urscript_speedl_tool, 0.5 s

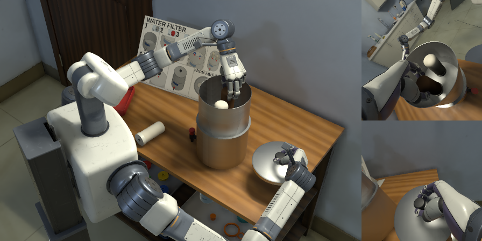R 327 1236 1100, -47 64 60, 79 0 61, 27, tips 15 25 124, 24 68 125, 6 66 125, -10 43 56, -22 41 51. L 148 1089 1290, 0 100 0, -33 0 94, 47, tips 15 -15 125, 24 -77 126, 6 -77 126, -10 -40 65, -22 -39 59. Camera 1370, -1 69 72, 100 2 0

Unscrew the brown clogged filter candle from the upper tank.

speedl(in_tool([0.000, 0.000, 0.000, 0.00, 0.00, 0.00]), a=5) # right
rq_move(224) # right
set_thumb([0.000, 0.000, 0.000]) # right
set_index([0.000, 0.000, 0.000]) # right
set_middle([0.000, 0.000, 0.000]) # right
set_ring([0.000, 0.000, 0.000]) # right
set_little([0.000, 0.000, 0.000]) # right
speedl(in_tool([0.000, 0.001, 0.000, 0.00, 0.00, -0.74]), a=5) # left
rq_move(181) # left
set_thumb([0.003, -0.015, -0.005]) # left
set_index([-0.002, 0.008, -0.003]) # left
set_middle([0.000, 0.004, -0.004]) # left
set_ring([0.000, 0.000, -0.003]) # left
set_little([0.001, 0.000, -0.005]) # left
